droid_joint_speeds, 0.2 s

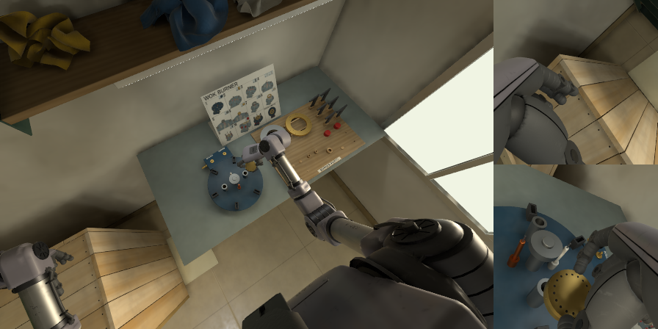R joints 7 6 94 39 -83 -58, 460 -206 143, -3 4 -100, 50 87 1, 29, tips 16 16 111, 23 75 110, 5 45 62, -12 43 56, -28 40 50. L joints 12 37 99 23 -105 0, 410 523 292, -54 21 -81, -84 -13 52, 96, tips 15 12 123, 26 -105 124, 5 -106 125, -16 -106 122, -40 -102 103. Torso joints 786. Base. Camera 208 -30 943, 31 -19 -93, -53 -85 0

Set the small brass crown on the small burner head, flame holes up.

[0.00, 0.02, 0.00, 0.01, 0.00, 0.00, 0.86, 0.000, 0.000, 0.000, 0.000, 0.000, 0.000, 0.000, 0.000, 0.000, 0.000, 0.000, 0.000, 0.000, 0.000, 0.000, 0.00, -0.02, 0.01, -0.01, 0.00, 0.00, 0.00, 0.000, 0.000, 0.000, 0.000, 0.000, 0.000, 0.000, 0.000, 0.000, 0.000, 0.000, 0.000, 0.000, 0.000, 0.000, 0.000, -0.003, 0.229, 0.00]
